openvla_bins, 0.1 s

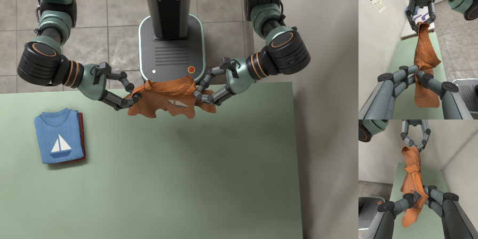R -117 -65 739, 77 23 59, 4 91 -40, 0, tips 0 -3 141, 12 8 144, -12 8 144. L 57 -73 740, -76 30 57, -5 -91 40, 0, tips 0 4 142, 12 -8 145, -12 -8 145. Base. Camera 1215, 1 -6 -100

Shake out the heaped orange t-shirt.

128 128 128 128 128 128 0 128 128 128 128 128 128 128 128 128 128 128 128 128 128 128 0 128 128 128 128 128 128 128 128 128 128 128 128
